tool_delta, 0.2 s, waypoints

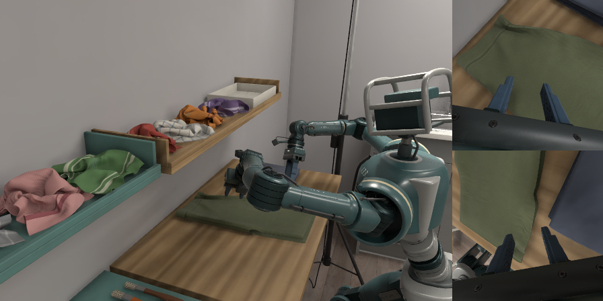R 263 613 1401, -19 89 -42, -21 38 90, 44. L 34 599 1222, -24 82 52, 97 22 10, 44. Base. Camera 1509, 0 33 94, 100 -1 0

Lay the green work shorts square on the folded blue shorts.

R515500504496499483505 L485507493495496509503 B500500500
